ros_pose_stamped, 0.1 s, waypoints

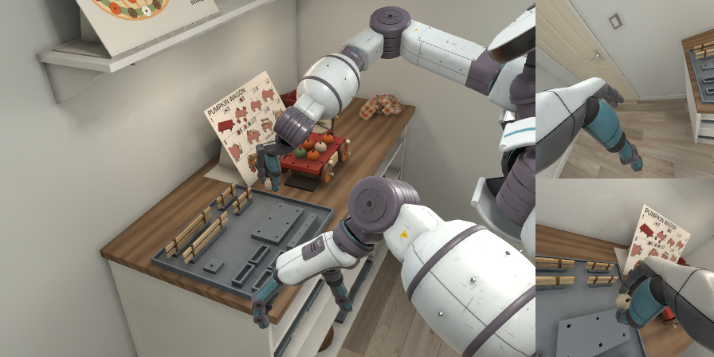R 738 29 137, 0 1 -100, 82 -58 0, 32, tips 21 31 153, 34 84 155, 9 84 154. L 379 538 269, 1 0 -100, -83 -56 -1, 119, tips 21 14 152, 30 -130 154, 6 -130 154. Base. Camera 119 1052 897, 44 -72 -53, -87 -49 -6
right_pose: {position: {x: 0.7384, y: 0.0289, z: 0.1368}, orientation: {x: -0.888, y: -0.459, z: -0.004, w: 0.005}}
right_gripper: {position: 0.0324}
right_thumb: {thumb_x: 0.0212, thumb_y: 0.0310, thumb_z: 0.1529}
right_index: {index_x: 0.0337, index_y: 0.0836, index_z: 0.1546}
right_middle: {middle_x: 0.0089, middle_y: 0.0841, middle_z: 0.1542}
left_pose: {position: {x: 0.3787, y: 0.5381, z: 0.2686}, orientation: {x: -0.883, y: 0.469, z: -0.004, w: 0.001}}
left_gripper: {position: 0.1190}
left_thumb: {thumb_x: 0.0215, thumb_y: 0.0137, thumb_z: 0.1519}
left_index: {index_x: 0.0299, index_y: -0.1296, index_z: 0.1536}
left_middle: {middle_x: 0.0058, middle_y: -0.1301, middle_z: 0.1545}
base: {forward: 0.0000, left: 0.0000, turn_left: 0.000}

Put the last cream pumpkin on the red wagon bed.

right_pose: {position: {x: 0.7444, y: -0.0510, z: 0.1544}, orientation: {x: -0.910, y: -0.415, z: -0.003, w: 0.002}}
right_gripper: {position: 0.0182}
right_thumb: {thumb_x: 0.0225, thumb_y: 0.0479, thumb_z: 0.1489}
right_index: {index_x: 0.0325, index_y: 0.0753, index_z: 0.1526}
right_middle: {middle_x: 0.0086, middle_y: 0.0757, middle_z: 0.1520}
left_pose: {position: {x: 0.3793, y: 0.5375, z: 0.2697}, orientation: {x: -0.884, y: 0.468, z: -0.003, w: 0.002}}
base: {forward: 0.0000, left: 0.0001, turn_left: 0.001}
